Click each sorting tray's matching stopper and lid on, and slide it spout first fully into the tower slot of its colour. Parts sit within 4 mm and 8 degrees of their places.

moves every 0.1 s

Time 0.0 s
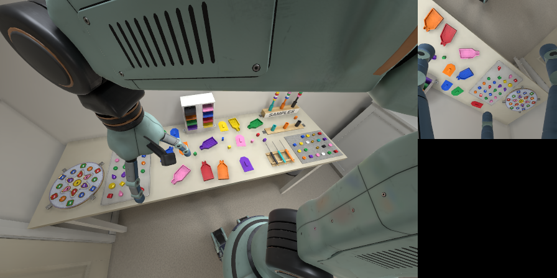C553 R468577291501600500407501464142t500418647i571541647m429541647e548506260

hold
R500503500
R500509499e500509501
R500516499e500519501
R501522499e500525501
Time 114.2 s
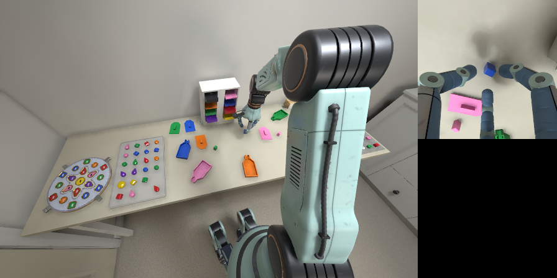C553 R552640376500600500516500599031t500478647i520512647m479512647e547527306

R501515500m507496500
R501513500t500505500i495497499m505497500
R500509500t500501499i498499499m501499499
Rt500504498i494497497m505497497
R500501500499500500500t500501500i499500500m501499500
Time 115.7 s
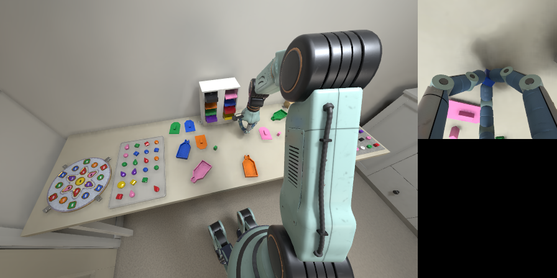C553 R552643376500600500516500599009t500489645i512505645m488506646e547529307

R492467498500494500500
R482468496500488500500
R471476494500482500500
R459486492500475500500
R450495490500469500500
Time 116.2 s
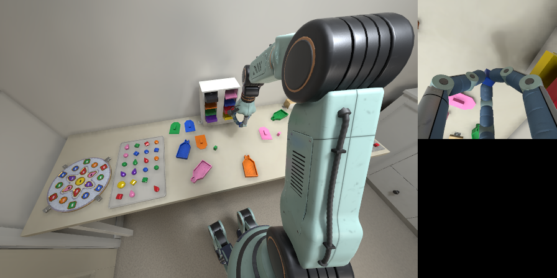C553 R540629374500600500488500599009t500489645i512505645m488506646e542523299

R444499489500465501500
R443500489500464501500
R443500489501464501500
R443500488501463501500
R444500488500464501500
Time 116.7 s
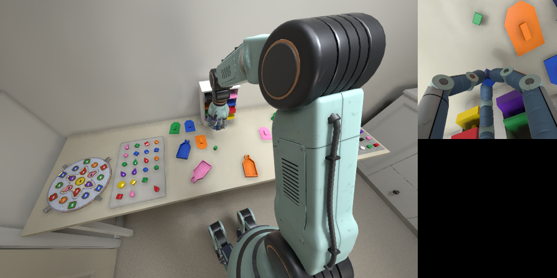C553 R509629368499600501429499570009t500489645i512505645m488506646e533523297

R443501488500464501500
R445505489501468501500
R448509489501473501500
R455514491500480501500i490497495m511497495
R465517493500489501500
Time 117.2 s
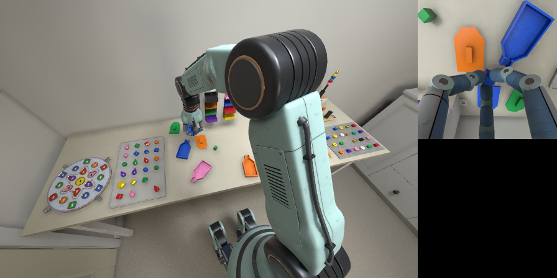C553 R481633362499600500403499522009t500489645i512505645m488506646e521527298

R477516495500495501500
R487511497
R495505499
R499502500
hold
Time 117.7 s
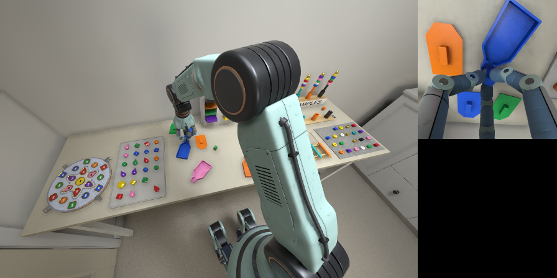C553 R473638361498600500402498518009t500489645i512505645m488506646e517530300

hold
R500504500501500501500
R501509501
R501512501501500500500
R500512501t500504498i489498495
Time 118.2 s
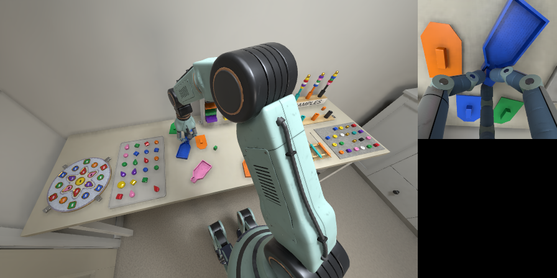C553 R474642361497600502402497518009t500489645i512505645m488506646e517531301

R500510500
R500509499
Rm511496494
R500502500
hold
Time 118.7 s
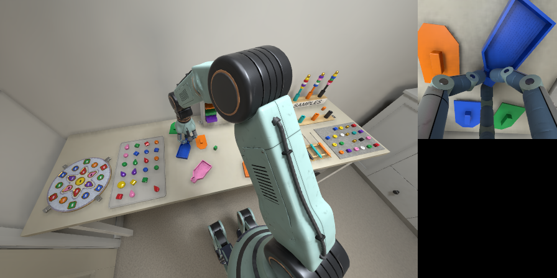C553 R474645361497600502402497518009t500489645i512506645m488506645e516533302

hold
Rt500503499i492498497m508497496
Rt500501500i497499499m503499499
Rt500499500i501501500m499500500
R500499500t500497500i503502500m497502500
R500496500t500495500i504502500m496502500
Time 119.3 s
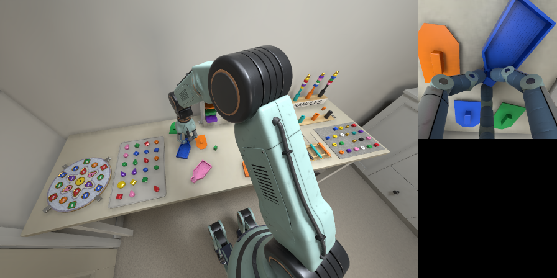C553 R474645361497600502402497518013t500487645i514507646m486507646e516533302

R499492500
R498490501499500498500t500496500i502502500m498502500
R497491501498500497500t500497501
Rt500497501i501502500m499502500
Rt500497501i501501501m499501501
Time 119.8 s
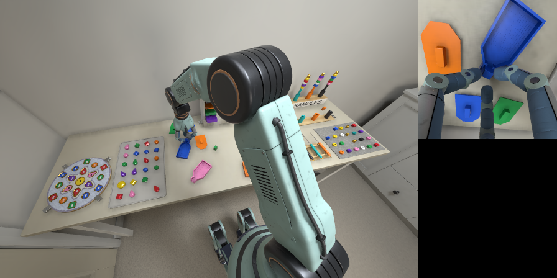C553 R473641361500600500402500518022t500482646i517509646m483509646e516532301

Ri501501501m499501501
hold
R500500501t500504500i496498500m504498500
R499500501
R499500501t500504500i495497500m505498500
Rt500504500i495497500m504498500
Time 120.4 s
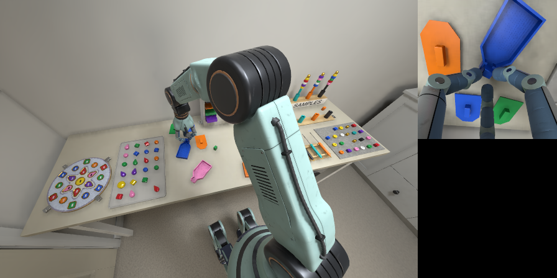C553 R473641362500600500402500518017t500484646i514508647m486508647e516533302

Rt500504500i495497500m504498500
Rt500504501i495497500m504497500
Rt500504501i495497500m504497500
Rt500505500i495497500m504497500
Rt500506500i495497500m505497500
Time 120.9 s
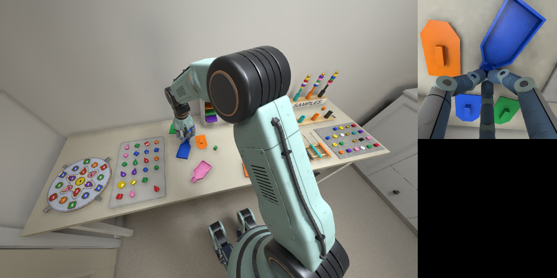C553 R473641362500600500402500518003t500490647i507504647m491505647e516533302

R500503500t500506500m505497500
R500507500t500503498i495497497m504498497
R500510500t500506497i493496496m507496496
R500514500i492496496
R501517501t500508496i490494495m510495495
